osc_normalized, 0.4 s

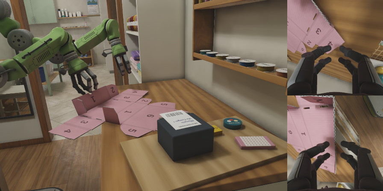R 468 17 921, 35 -11 -93, -73 59 -35, 28, tips 18 -22 146, 18 22 147, -18 22 146, -18 -22 147. L 655 185 952, 23 -25 -94, -7 96 -27, 20, tips 18 18 146, 18 -18 147, -18 -18 147, -18 17 147. Base. Camera 580 -942 1193, 14 94 -32, 98 -16 -6

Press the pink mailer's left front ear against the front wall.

[0.053, -0.039, -0.177, -0.010, -0.007, 0.003, 0.69, 0.000, 0.026, 0.000, 0.000, -0.029, -0.001, 0.000, -0.033, -0.001, 0.000, 0.034, -0.002, 0.003, -0.002, 0.001, 0.000, 0.000, 0.000, 0.68, 0.000, 0.000, 0.000, 0.000, 0.000, 0.000, 0.000, 0.000, 0.000, 0.000, 0.000, 0.000, 0.000, 0.000, 0.000]
